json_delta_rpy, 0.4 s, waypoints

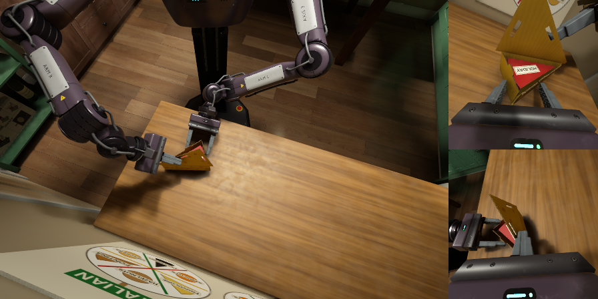R 545 -136 114, 4 63 -78, 93 -30 -20, 0. L 469 -74 31, 82 -32 -47, -24 -94 23, 69. Base. Camera 767 -8 750, -37 4 -93, 7 100 2

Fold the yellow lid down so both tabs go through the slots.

{"right": {"position": {"x": -40.9, "y": 3.8, "z": -15.2}, "rotation": {"roll": -3.3, "pitch": -10.4, "yaw": 2.5}}, "left": {"position": {"x": 0.2, "y": -0.1, "z": 0.3}, "rotation": {"roll": -0.1, "pitch": -0.1, "yaw": 0.1}}, "base": {"forward": -0.1, "left": 0.1, "turn_left": 0.0}}
